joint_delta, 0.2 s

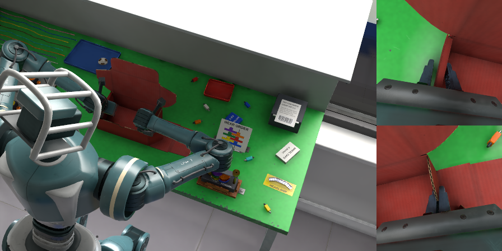R joints 76 39 -96 118 -137 78 -95, 464 -114 18, 50 1 -86, 3 -100 0, 2. L joints 98 25 -119 115 -126 73 -76, 464 98 23, 51 11 -86, 7 -99 -9, 25. Torso joints 329. Base. Camera -507 -585 1511, 55 20 -81, 38 -93 3

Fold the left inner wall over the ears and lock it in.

R491499491498478493509498 L481483487483476504523490 T498 B500500500
